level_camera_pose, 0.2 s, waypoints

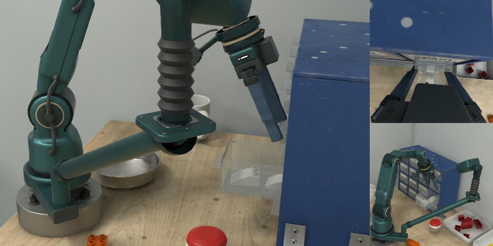R 153 322 785, 42 90 -10, -24 0 -97, 70. Camera 1418, 1 38 92, 100 -2 0
R538581446542590490476500403070

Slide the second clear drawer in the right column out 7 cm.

R538580446542590490476500403047
